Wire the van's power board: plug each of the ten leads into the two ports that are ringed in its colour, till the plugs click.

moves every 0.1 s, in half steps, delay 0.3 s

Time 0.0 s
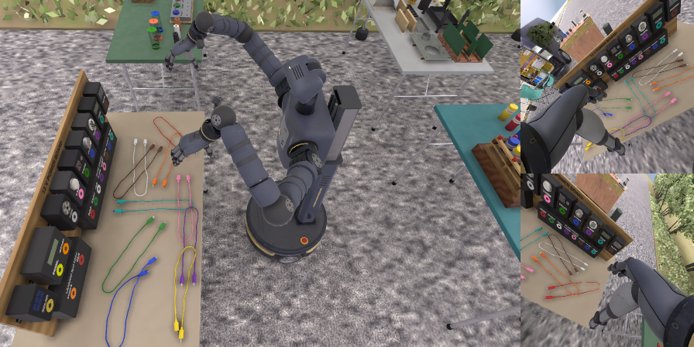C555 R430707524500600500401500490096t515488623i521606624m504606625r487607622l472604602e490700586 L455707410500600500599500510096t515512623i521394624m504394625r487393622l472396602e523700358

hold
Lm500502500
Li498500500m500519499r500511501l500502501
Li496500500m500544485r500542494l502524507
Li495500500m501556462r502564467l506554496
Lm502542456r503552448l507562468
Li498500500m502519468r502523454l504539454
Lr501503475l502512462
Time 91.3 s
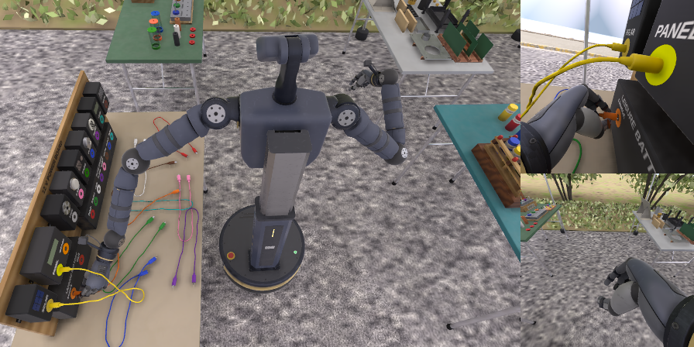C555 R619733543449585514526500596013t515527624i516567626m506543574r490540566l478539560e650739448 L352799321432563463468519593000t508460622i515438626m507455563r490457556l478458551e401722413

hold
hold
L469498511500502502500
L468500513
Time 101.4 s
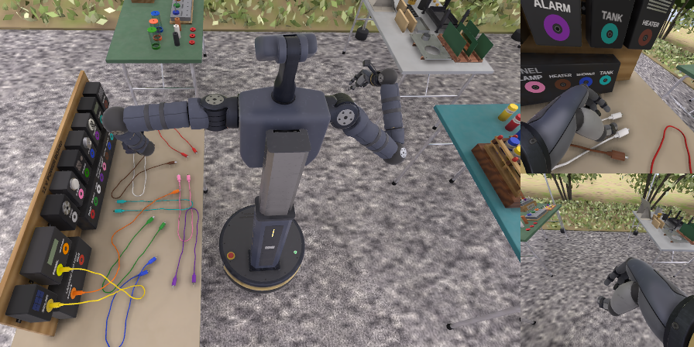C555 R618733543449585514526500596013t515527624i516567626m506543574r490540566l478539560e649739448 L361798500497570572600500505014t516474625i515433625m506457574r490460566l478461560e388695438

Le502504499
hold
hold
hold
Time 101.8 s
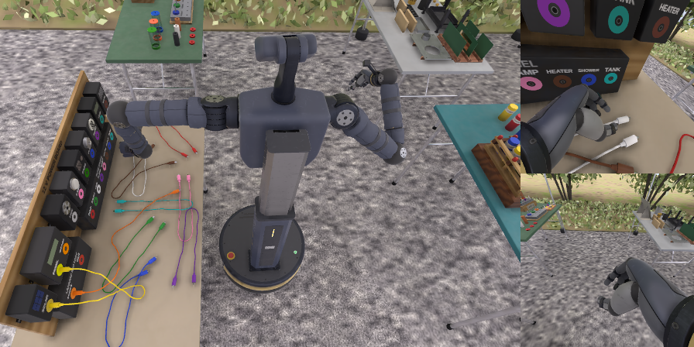C555 R618733543449585514526500596013t515527624i516567626m506543574r490540566l478539560e650739448 L355805501493570571600500510014t516474625i515433625m506457574r490460566l478461560e388699446

L499506512500498500500
L498512526500496500500
L498520536500494502500e504522534
L498526536e505532530
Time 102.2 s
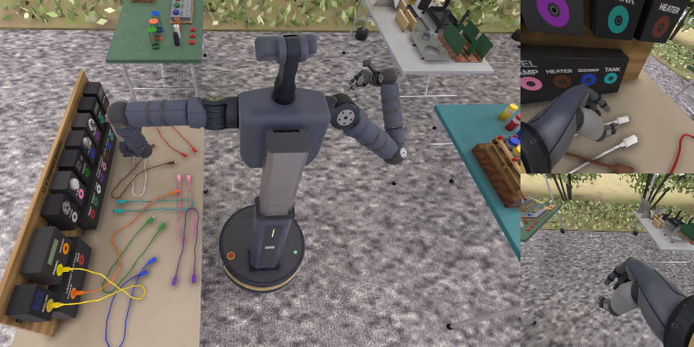C555 R618733543449585514526500596013t515527624i516567626m506543574r490540566l478539560e649739448 L355805501493570571600500510014t516474625i515433625m506457574r490460566l478461560e388699446

L498532526498496500500e506532526
L498530516e507528524
L499522506e505522514
L500516500
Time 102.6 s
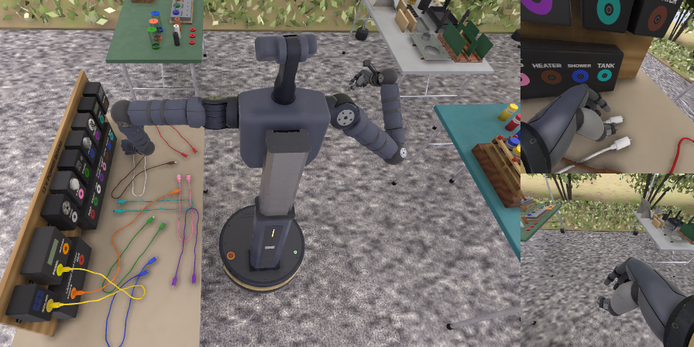C555 R618733543449585514526500596013t515527624i516567626m506543574r490540566l478539560e649739448 L354809507491570570599501513014t516474625i515433625m506457574r490460566l478461560e389703452

hold
L502506500t498499499
Lt497500499i499500500
Lt497495500i499504500
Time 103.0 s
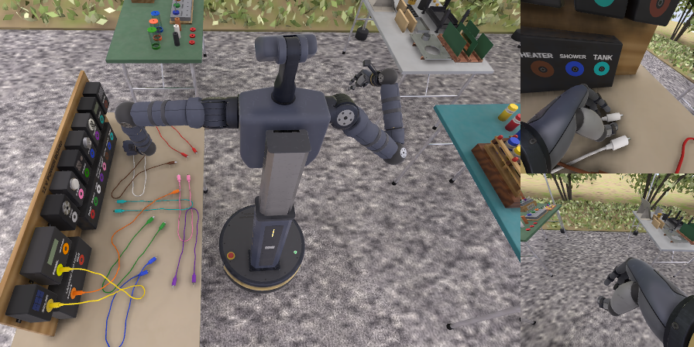C555 R618733543449585514526500596013t515527624i516567626m506543574r490540566l478539560e650739448 L354814509490571570599500514014t517474625i516433625m506457574r490460566l478461560e390708455

Lt498496500
Li500505500
Lt498495500i500506500
Lt499495500i501506500
Li501507500
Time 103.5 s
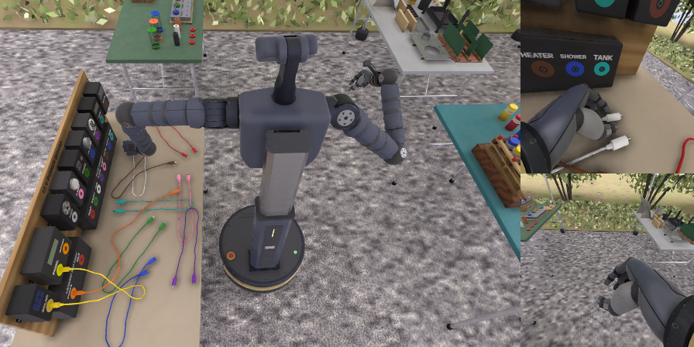C555 R618733543449585514526500596013t515527624i516567626m506543574r490540566l478539560e650739448 L354814509489570570599501514011t516471625i515434626m506457574r490460566l478461560e390708455

Lt498494499i500507499
Lt498497499i500504499
Lt499492497i501509496m500500499r500500499l501500499
Lt500486496i502514495m500500497r500500497l501500497
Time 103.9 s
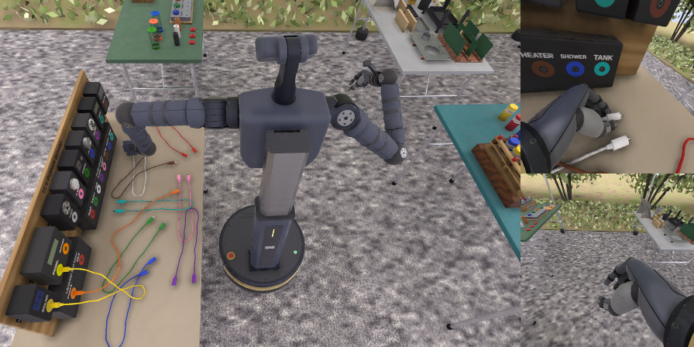C555 R618733543449585514526500596013t515527624i516567626m506543574r490540566l478539560e650739448 L354814509489571570599501514005t517468625i516439626m506457574r490460566l478461560e390708455

Lt500484495i502515494
Lt500485495i502514495m500500497r500500497
Lm500500497r500500497l500500498
Lm500500497l501500498
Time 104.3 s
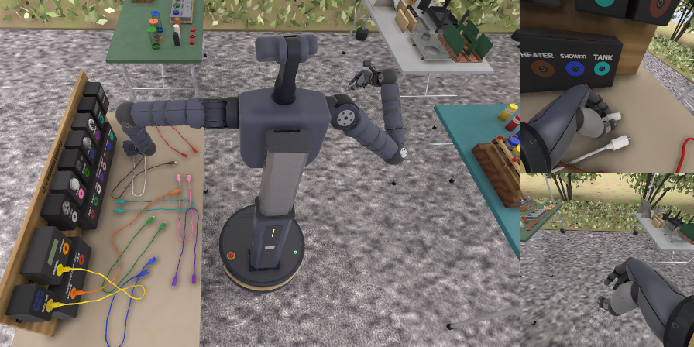C555 R618733543449585514526500596013t515527624i516567626m506543574r490540566l478539560e650739448 L354814509490571570599501514003t517467624i516442625m506456573r490460565l479461559e390708455

Lm500500497r500500497l501499498
Lm500500497r500500497l500499498
L502502500
L502496500m500500497r500499497l500500498
L504488501
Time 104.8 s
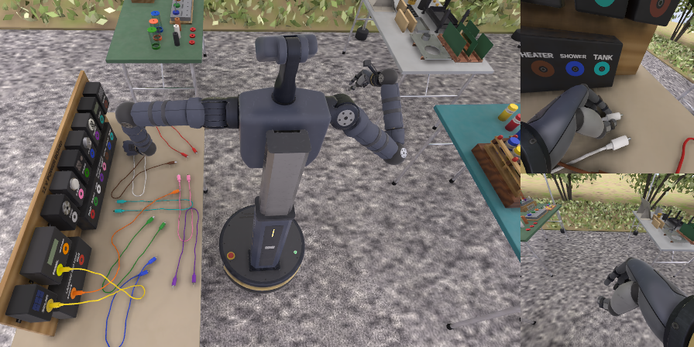C555 R618733543449585514526500596013t515527624i516567626m506543574r490540566l478539560e650739448 L354814509490571570599501514002t517466624i516442625m507456568r490460560l479460555e390708455

L510476502502500500500t500488496i502512496m500500497l500499498
L521452505506498501500t499492498i501508498m500499498r499499499
L537430509512496503500t499494498i501507498r499498499
L551418512521494505500t500494498m500499500r499499500
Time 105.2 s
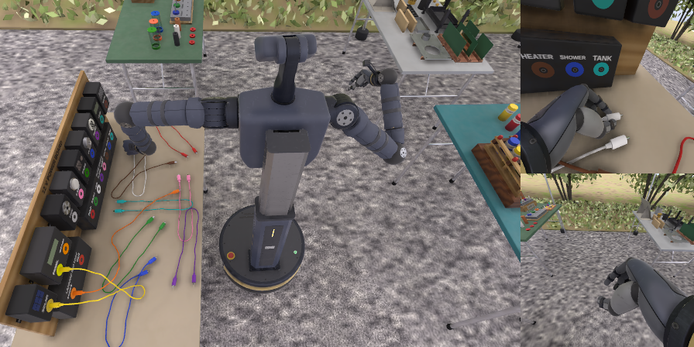C555 R618733543449585514526500596013t515527624i516567626m506543574r490540566l478539560e650739448 L354812509490571570599500514002t516466624i516442625m507456565r490459557l479460552e389707454

L561420512531492507500t501492498i502509497m500500501
L567428514540490512500t502490497i502510497
L569440510544488515500t502488497i502511496m500500499r500499500
L569450504548488515500t501487496i501512496r500499499
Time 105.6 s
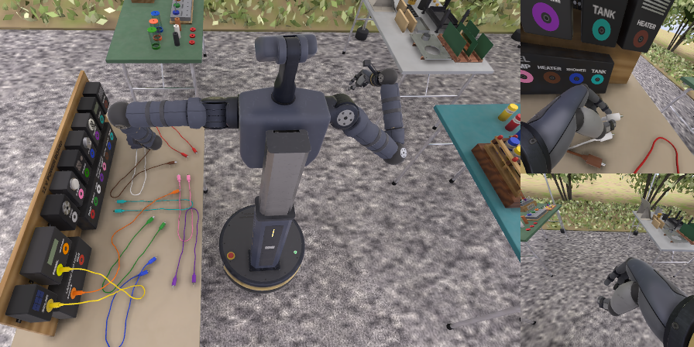C555 R618733543449585514526500596013t515527624i516567626m506543574r490540566l478539560e650739448 L363797511485562577598501518004t515467624i516441626m507455564r490458556l478459551e388700447

L566458497549488518500t502486496i502514495
L564468489551488520500t501485495e516568545
L562476482549486520500t502485495e520576536
L544486480535486517500e519562523
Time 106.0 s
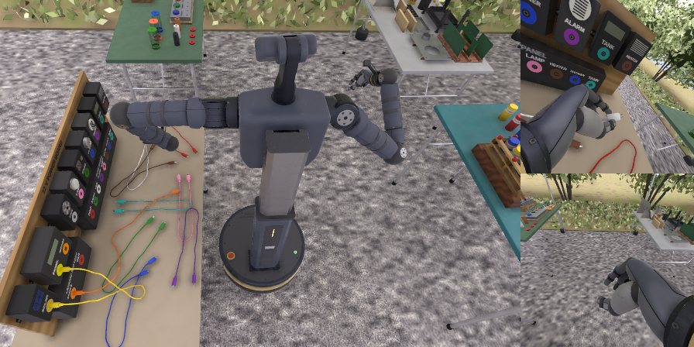C555 R618733543449585514526500596013t515527624i516567626m506543574r490540566l478539560e650739448 L375785513474538589596504526003t516466624i516441626m507455563r490457557l478459551e388702449

L526494486520488511500e515544514
L520500492513490507500e513540491
L518500494509490504500t502488496i502512495e513544464
L516500492509488506500t502492498i501508497e515548446
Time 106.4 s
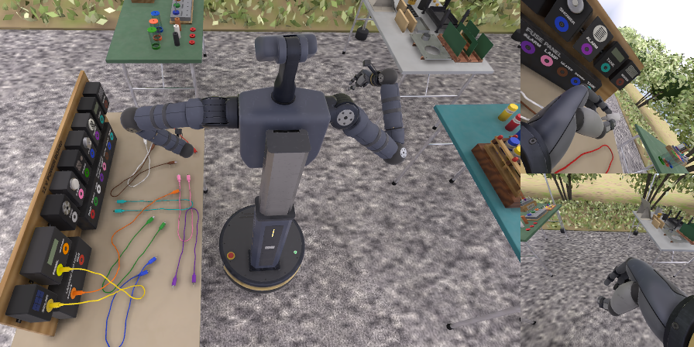C555 R618733543449585514526500596013t515527624i516567626m506543574r490540566l478539560e650739448 L386778510461503592592508538003t516466624i516441626m507455563r490457556l478459551e392715456

L516498492509488506500t501494498i500507498m500500501e521554439
L513496489508486508500r500500501l500500501e529558431
L512496484508478510500t501493498m500500502e542570426
L515498481508472510500e559582426
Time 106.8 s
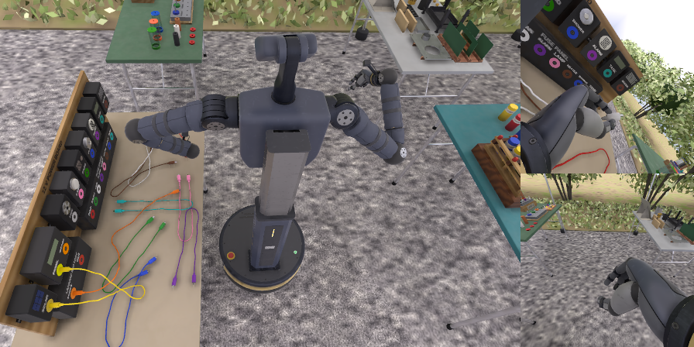C555 R618733543449585514526500596013t515527624i516567626m506543574r490540566l478539560e649739448 L390778509454495589588509546003t516466624i517441625m507455563r490457556l478459551e394724450

L516498477507468512500t501491498i501510497e573586433
L519496474507460514500t501490497i502511496m500500499r500500499l501500499e596592441
L520498470505452514500t501488497i502512496e620600452
L519502463501446513500t501487496i502513495e631594469
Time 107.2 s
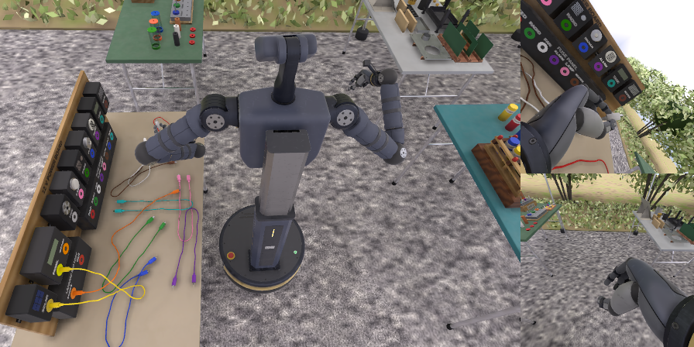C555 R618733543449585514526500596013t515527624i516567626m506543574r490540566l478539560e650739448 L392777505440488579578512561003t516466624i516441626m507455565r490457557l478459552e403739435

L515504462498444510500t502485495i503514495m500500499e630580490
L511506462497444505500e626566507
L507508461496444501500i502514495e618552522
L505510460493446496500e608540532
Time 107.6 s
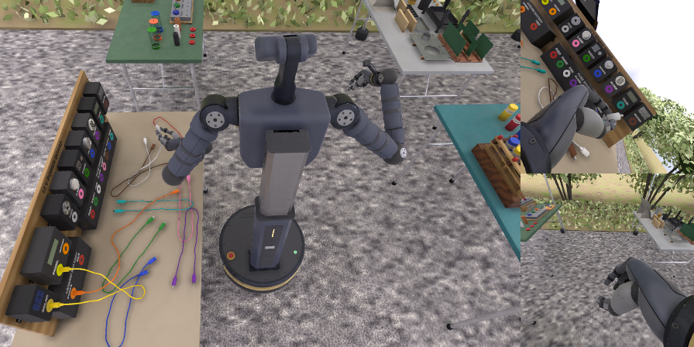C555 R618733543449585514526500596013t515527624i516567626m506543574r490540566l478539560e649739448 L395776497418480553550517585003t516466624i516442625m507455564r490457556l478459551e427758425

L501510459493446494500e597532542
L496512456495446488500t501488496i502512496l500499500e584524547
L491512453495446485500t501487496i502514495e570516552
L485514449498448481500t501491497i502509497r500499499e554510550
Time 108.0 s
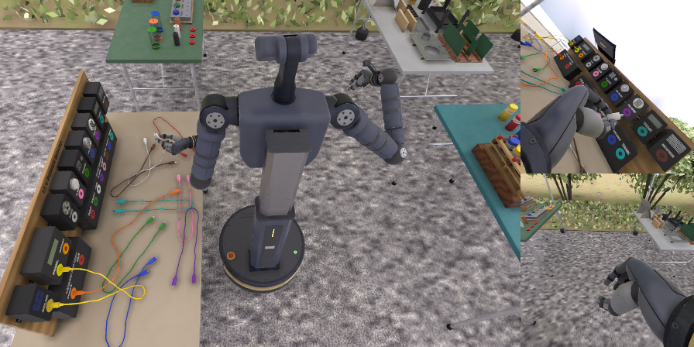C555 R618733543449585514526500596013t515527624i516567626m506543574r490540566l478539560e649739448 L396778487403482517513522597003t517466624i516441626m507455563r490457556l478459551e452770429

L480516446501452478500t501492498i501508498e538506548
L475516441505456472500t501494498i501507498m500500501r500500501l500501500e522502538
L470518435510460467500t501493498l501501501e506500526
L459520429513474464500
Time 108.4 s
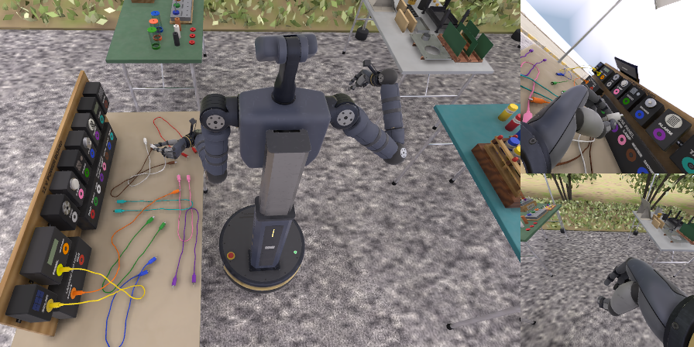C555 R618733543449585514526500596013t515527624i516567626m506543574r490540566l478539560e649739448 L394782475402494479478525594003t517466624i516441626m507455563r490457556l478458551e467774439

L451522422517490461500m500500501
L442522423520500460500t500493498l500500501
L439522426520502460500t500492498i501509497e497498469
L432522430518504459500t500490498i502510497l500500499
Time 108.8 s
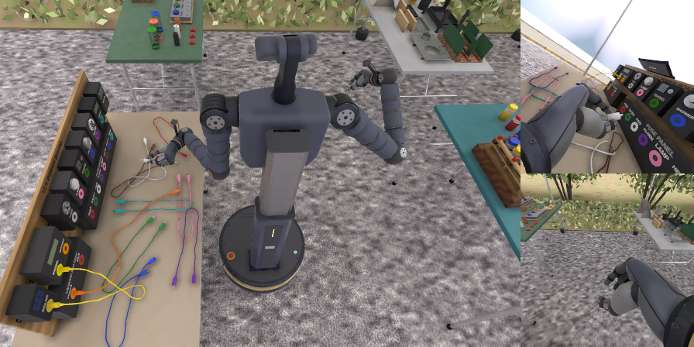C555 R618733544449585514526500596013t515527624i516567626m506543574r490540566l478539560e649739448 L387787459412520457463526589003t517466624i516441626m507455564r490457557l479459552e469774444

L425522435517504461500t500489497i502511496m500500499r500500499
L415520441515504462500t500487496i502512496
L412520446513504464500t501486495i502514495
L413516459509504471500e428488493
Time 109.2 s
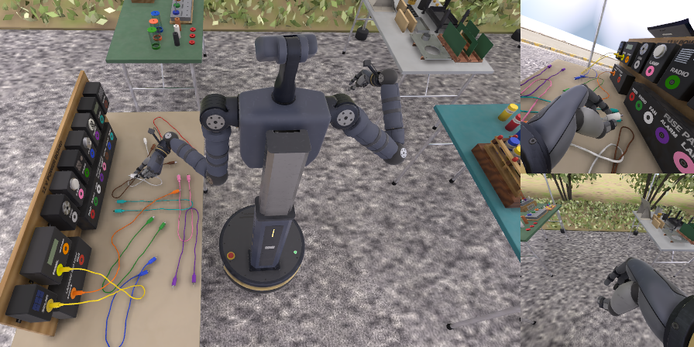C555 R618733543449585514526500596013t515527624i516567626m506543574r490540566l478539560e649739448 L374793444422550464472523593003t517466625i516441626m507455564r490457557l478459552e468774437

L421512471507502481500t501486495e429486497
L437506481505502489500l500499500
L455502489
L474500496500500498500t500488496i502512495m499500499r500499499
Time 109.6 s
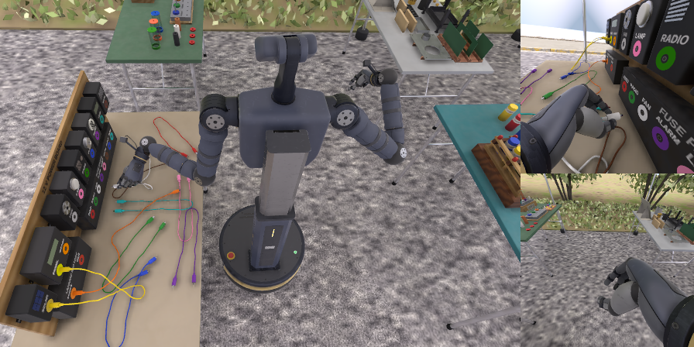C555 R618733543449585514526500596013t515527624i516567626m506543574r490540566l478539560e649739448 L356798433435570471479520596003t517466624i516441626m507455563r490457556l478459551e455772435

L486498499t500493498i501508497
Lt500494498i501507498m499500500
Lm500500501r500501501l501501501
Li501507498m500500502
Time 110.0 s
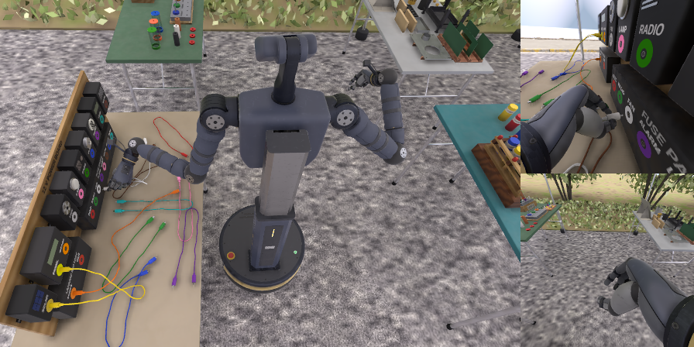C555 R618733543449585514526500596013t515527624i516567626m506543574r490540566l478539560e650739448 L348799431437573472480519596003t517466624i516441625m507455563r490457556l478458551e446770435

Lr500501502
hold
hold
L501502496498514508500
L502504492496524516500
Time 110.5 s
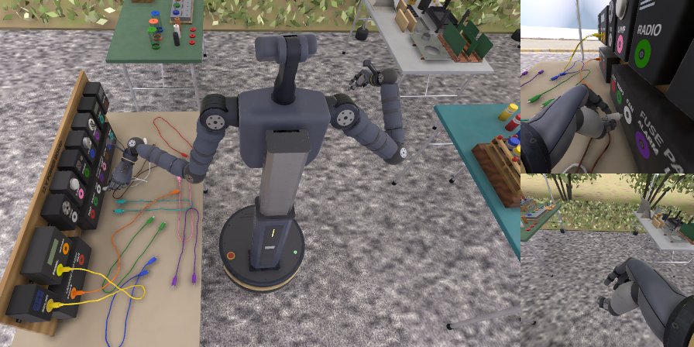C555 R618733543449585514526500596013t515527624i516567626m506543574r490540566l478539560e650739448 L347798431437573472480519596004t517467624i516441626m506455564r490458557l478459552e445770436

L502504492499518512500t499492498i501508498
L497500497501508506500t499493498i501507498
L490500500
L485502501l500500501
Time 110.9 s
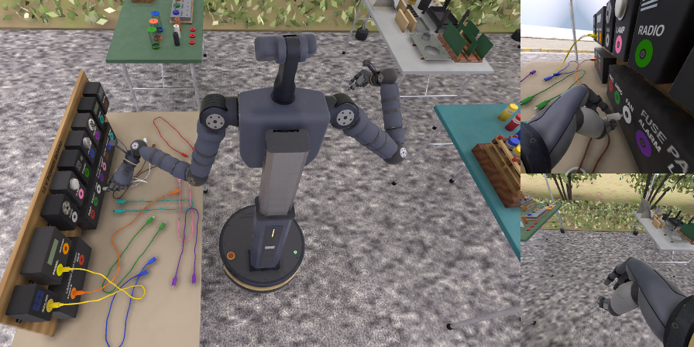C555 R618733544449585514526500596013t515527624i516567626m506543574r490540566l478539560e650739448 L347799431431569477487520597004t517467624i516441626m506455565r490458558l478459552e449770431

L485500501500498500500
L490500500500496500500
L494500501
Li501508497
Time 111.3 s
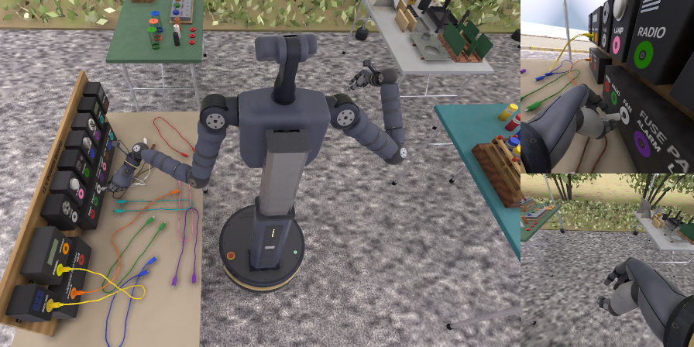C555 R618733543449585514526500596013t515527624i516567626m506543574r490540566l478539560e650739448 L345799431429567479490520598004t516467624i516441626m506455565r490458558l478459552e449770430

L496500501t501491498i502510497r500500499l500500499
Lt501490497i502511496m500500499
Lt502486496i503515495
L496500499500498500500t503477491i504523490
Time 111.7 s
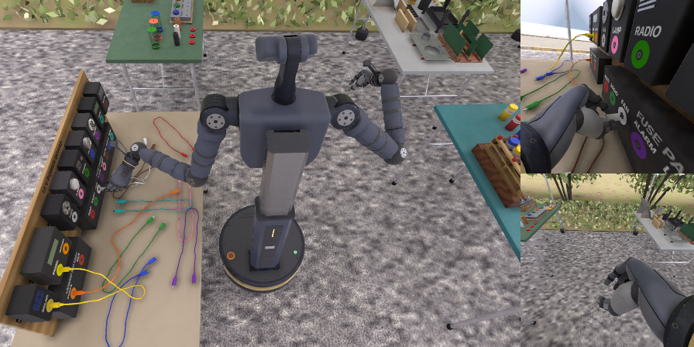C555 R618733543449585514526500596013t515527624i516567626m506543574r490540566l478539560e650739448 L344799430429567478488520597003t515466624i516441626m506455565r490458558l478459553e447770431

L494500501t504470487i505530485
L491500502500494502500i505530485r499499499l501499499
L487502503500490502500m500500499
L483502504500488502500
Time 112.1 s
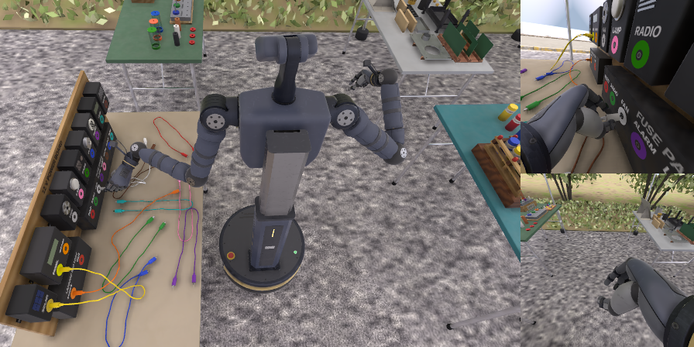C555 R618733543449585514526500596013t515527624i516567626m506543574r490540566l478539560e650739448 L344799430429567477488520597002t514466624i517442625m506455564r490458557l478459552e447770432

L479502503499488504500r500500499
L476502505501488504500
L472504506501488502500
L472506506501488502500
